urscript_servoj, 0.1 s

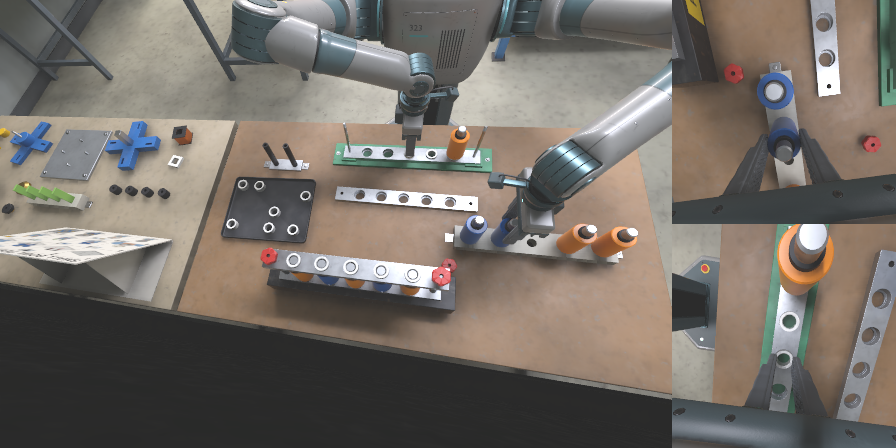R joints 124 19 -110 131 -69 64 10, 395 -40 56, 0 0 -100, 100 1 0, 24. L joints 123 31 -123 92 -61 77 -41, 641 206 99, 0 0 -100, -100 -1 0, 47. Torso joints 511. Base. Camera 964 -33 844, -36 -21 -91, -17 97 -16
servoj([2.1711, 0.3270, -1.9251, 2.2795, -1.2003, 1.1222, 0.1820]) # right
rq_move(208) # right
servoj([2.1538, 0.5412, -2.1446, 1.5973, -1.0700, 1.3412, -0.7070]) # left
rq_move(161) # left
set_torso([0.511])
set_base([0.000, 0.000, 0.0000])

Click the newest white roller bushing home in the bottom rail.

servoj([2.1619, 0.3238, -1.9329, 2.2810, -1.2130, 1.1177, 0.1884]) # right
rq_move(212) # right
servoj([2.1528, 0.5420, -2.1448, 1.5989, -1.0719, 1.3374, -0.7057]) # left
rq_move(181) # left
set_base([0.000, 0.000, -0.0002])
